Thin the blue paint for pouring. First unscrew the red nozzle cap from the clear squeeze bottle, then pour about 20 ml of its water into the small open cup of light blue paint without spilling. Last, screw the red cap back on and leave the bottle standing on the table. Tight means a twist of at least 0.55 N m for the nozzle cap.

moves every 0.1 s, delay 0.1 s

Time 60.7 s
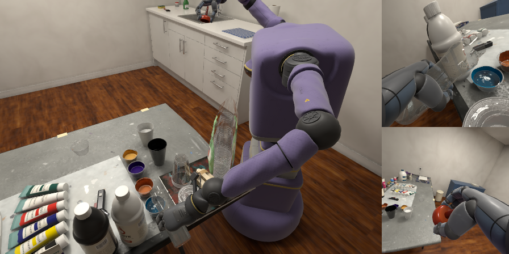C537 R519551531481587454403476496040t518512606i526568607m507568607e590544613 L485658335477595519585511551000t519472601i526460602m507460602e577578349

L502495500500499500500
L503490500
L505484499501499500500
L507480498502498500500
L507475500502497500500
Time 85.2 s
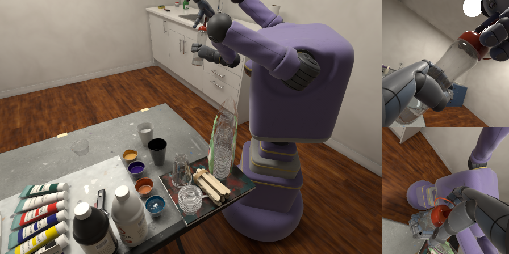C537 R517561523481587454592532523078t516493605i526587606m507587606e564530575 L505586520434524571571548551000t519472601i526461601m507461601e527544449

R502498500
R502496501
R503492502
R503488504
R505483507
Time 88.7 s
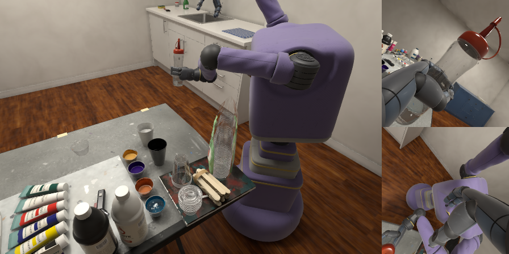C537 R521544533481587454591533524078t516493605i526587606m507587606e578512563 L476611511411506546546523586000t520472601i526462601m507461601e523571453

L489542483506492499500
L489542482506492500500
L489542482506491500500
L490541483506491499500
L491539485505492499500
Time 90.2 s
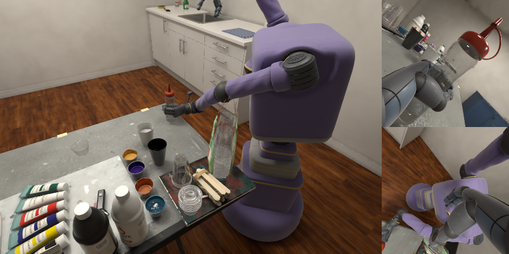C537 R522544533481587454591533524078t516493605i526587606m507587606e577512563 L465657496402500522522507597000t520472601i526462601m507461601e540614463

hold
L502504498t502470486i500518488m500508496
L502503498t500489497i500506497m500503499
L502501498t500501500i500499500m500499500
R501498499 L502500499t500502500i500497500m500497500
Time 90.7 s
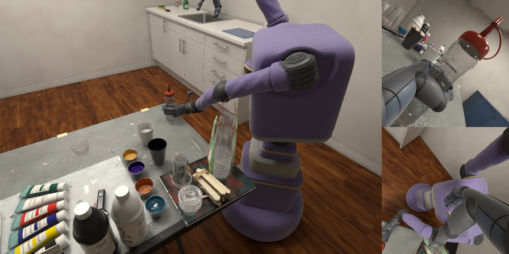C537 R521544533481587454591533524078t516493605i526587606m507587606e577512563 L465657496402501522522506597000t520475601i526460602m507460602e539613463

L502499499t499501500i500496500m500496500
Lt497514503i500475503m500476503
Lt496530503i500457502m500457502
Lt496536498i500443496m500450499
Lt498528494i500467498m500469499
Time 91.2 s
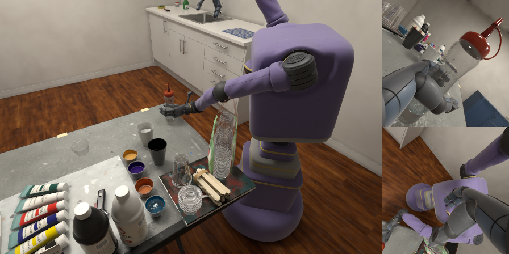C537 R521544533481587454591533524078t516493605i526587606m507587606e577512563 L465657496403501522522506597057t518499606i526426606m507426606e539613462

L502498499i500489500m500490500
Lt500499500i500503502m500503502
Lt502494503i500504502m500504502
hold
Lt500496502
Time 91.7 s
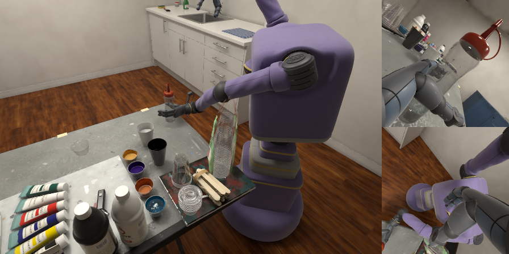C537 R521544533481587454591533524078t516493605i526587606m507587606e578512563 L465657496402500522522506597083t517514603i526408606m507408606e539613462

hold
hold
hold
hold
L504498498
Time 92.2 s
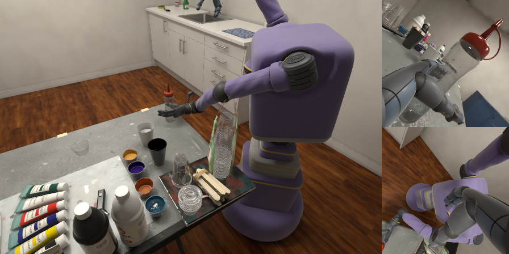C537 R521544533481587454591533524078t516493605i526587606m507587606e578512563 L465657496402500522522506597083t517511604i526408606m507408606e539613462

L507497498
L512497497
L516496496
L520496495
L523495495501500500500
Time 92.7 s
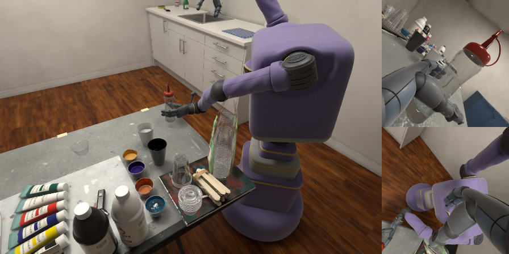C537 R521544533481587454591533524078t516493605i526587606m507587606e577512563 L471656495403501522522506597083t517511604i526408606m507408606e536611460

L524492494501500499500
L524488494502500498500
L522483494503500496500e487488485
L521479496504500495500e487476493
L521474496505500493500e487458506
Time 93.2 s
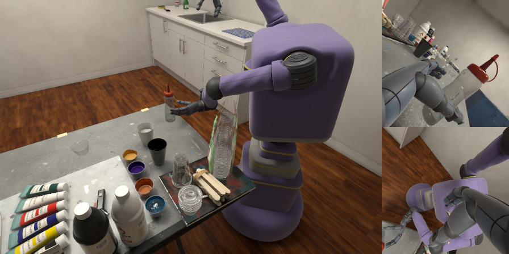C537 R521544533481587454591533524078t516493605i526587606m507587606e577512563 L483651492403505523523501597083t517511604i526408606m507408606e529604453

L522470496506500492500e489449509
L522467495506500491500e491450503
L522465495507500490500e492455496
L519468495507500491500e493463490
L516472496506500492500e495471489
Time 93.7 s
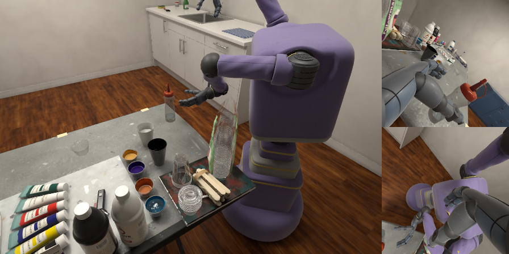C537 R521544533481587454591533524078t516493605i526587606m507587606e577512563 L495635489405518525522486597083t517511604i526408606m507408606e523580454

L512478497504500494500e498479493
L509485498503500496500
L505492499
hold
hold
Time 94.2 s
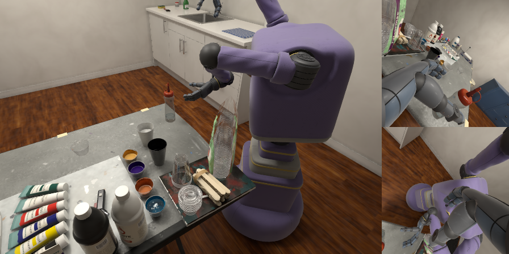C537 R521544533481587454591533524078t516493605i526587606m507587606e577512563 L499627488407525526521479595083t517511604i526408606m507408606e522569450

hold
hold
hold
L501499500
hold
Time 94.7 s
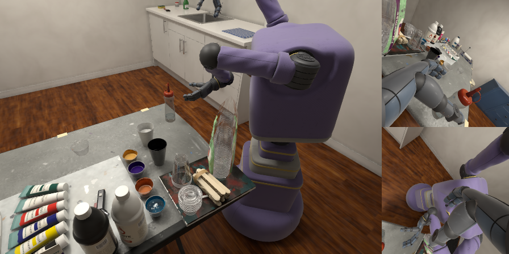C537 R521544533481587454591533524078t516493605i526587606m507587606e577512563 L499627488407524526521479595083t517511604i526408606m507408606e522569450

L501499500
hold
hold
hold
hold
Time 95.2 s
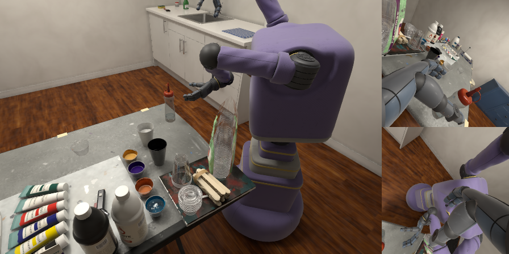C537 R521544533481587454591533524078t516493605i526587606m507587606e577512563 L499627489407525526521479595083t517511604i526408606m507408606e522569450

hold
hold
hold
hold
hold
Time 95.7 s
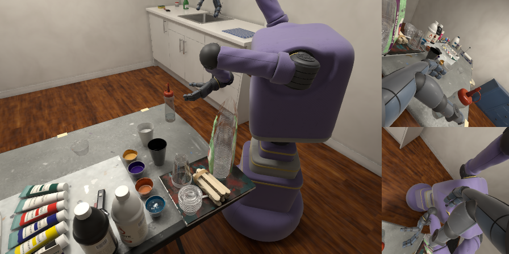C537 R521544533481587454591533524078t516493605i526587606m507587606e577512563 L499627489407525526521479595083t517511604i526408606m507408606e522569450

hold
hold
hold
hold
hold
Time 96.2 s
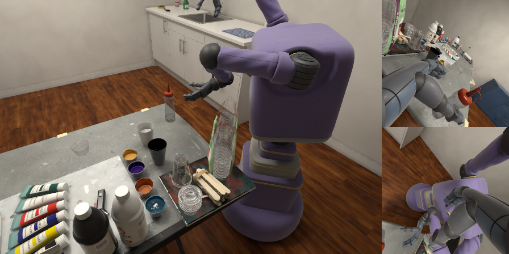C537 R521544533481587454591533524078t516493605i526587606m507587606e577512563 L499627489407525526521479595083t517511604i526408606m507408606e522569450

done
